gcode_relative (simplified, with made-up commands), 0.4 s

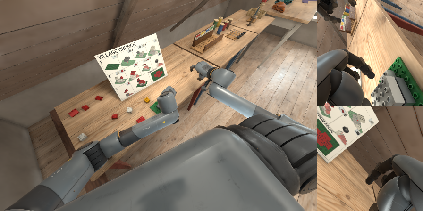R 495 -478 139, 46 -27 -85, 89 15 43, 36, tips 17 10 123, 27 82 125, 6 43 75, -13 40 67. L 455 -239 69, 49 16 -86, -46 88 -9, 39, tips 17 -7 123, 27 -82 125, 6 -43 69, -13 -42 60. Camera 112 -30 603, 49 -23 -84, -43 -90 0

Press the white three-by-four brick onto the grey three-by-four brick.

T1 G91 G1 X0.0 Y0.0 Z0.0 A0.0 B0.0 C0.0 S36.4
T2 G91 G1 X-2.6 Y-22.4 Z1.9 A-8.2 B20.4 C-1.9 S37.6
T2 M100 (thumb) 0.0 -2.6 0.0
T2 M100 (middle) 0.0 -1.0 3.1
T2 M100 (ring) 0.3 1.7 4.7
